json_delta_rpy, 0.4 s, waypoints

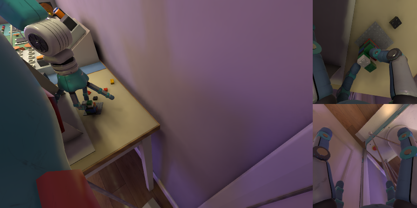R 122 -222 671, -1 0 -100, 0 100 0, 126, tips 0 -73 123, 72 0 123, 0 72 123, -72 0 123. L 178 475 861, 0 0 -100, 59 81 0, 27, tips 0 19 123, 94 0 110, 0 -21 123, -95 0 110. Base. Head 47 45. Camera 131 59 1187, 48 52 -71, 73 -68 0

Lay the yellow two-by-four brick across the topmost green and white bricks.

{"right": {"position": {"x": -0.2, "y": 0.1, "z": 0.0}, "index": {"index_x": -0.1, "index_y": 0.0, "index_z": 0.0}, "ring": {"ring_x": 0.1, "ring_y": 0.0, "ring_z": 0.0}}, "left": {"position": {"x": 0.3, "y": 0.0, "z": 9.9}, "thumb": {"thumb_x": 0.0, "thumb_y": -0.2, "thumb_z": -0.4}, "index": {"index_x": 1.9, "index_y": 0.0, "index_z": -1.3}, "middle": {"middle_x": 0.0, "middle_y": -0.3, "middle_z": -0.4}, "ring": {"ring_x": -0.5, "ring_y": 0.0, "ring_z": -0.3}}, "base": {"forward": 0.2, "left": 0.0, "turn_left": 0.0}, "head": {"pan": -0.1, "tilt": 0.0}}
